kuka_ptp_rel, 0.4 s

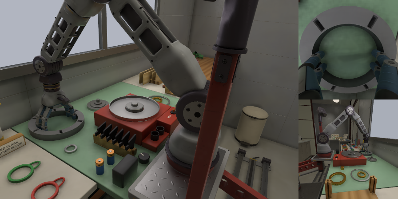R joints -10 39 102 0 38 -80, 858 99 18, 0 0 -100, 1 100 0, 118, tips 18 -67 147, 18 66 147, -18 67 146, -18 -67 146. Torso joints 356. Base. Camera 182 518 486, 44 -79 -43, -85 -52 6

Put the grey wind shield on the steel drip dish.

PTP_REL {A1 0.00, A2 0.21, A3 0.01, A4 0.00, A5 -0.22, A6 0.00}
GRIP(126.1)
SET_thumb({thumb_x 0.0, thumb_y -16.2, thumb_z -7.0})
SET_index({index_x 0.0, index_y 17.2, index_z -6.8})
SET_middle({middle_x 0.0, middle_y 18.2, middle_z -7.5})
SET_ring({ring_x 0.0, ring_y -17.0, ring_z -7.0})
